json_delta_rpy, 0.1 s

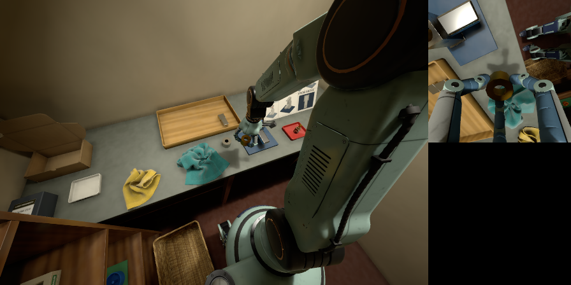R 364 -77 986, 1 0 -100, -63 78 -1, 41, tips 0 -28 146, 24 15 146, -25 14 146. Base. Head -18 56. Camera 37 188 1544, 53 -17 -83, -31 -95 0

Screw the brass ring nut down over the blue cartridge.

{"arm": {"position": {"x": 10.5, "y": -13.5, "z": 14.7}, "rotation": {"roll": 0.0, "pitch": -0.2, "yaw": 1.8}, "grip": 0.18}}
